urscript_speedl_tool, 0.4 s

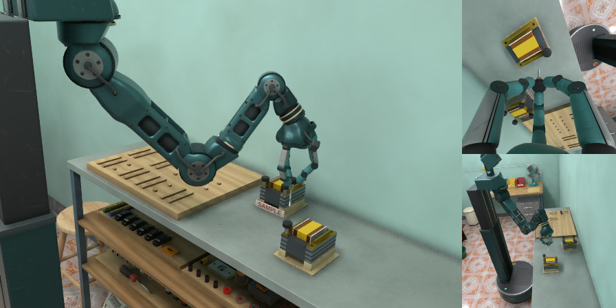R 178 454 1024, 1 100 1, -98 1 20, 18, tips 0 -17 151, 15 9 152, -16 9 152. Base. Camera 665, 2 36 93, 100 -5 0

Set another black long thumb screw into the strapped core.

speedl(in_tool([0.163, -0.132, 0.063, -0.01, 0.00, 0.20]), a=5)
rq_move(249)
set_thumb([0.000, 0.000, 0.000])
set_index([0.000, 0.000, 0.000])
set_middle([0.000, 0.000, 0.000])
set_base([0.000, 0.000, 0.000])
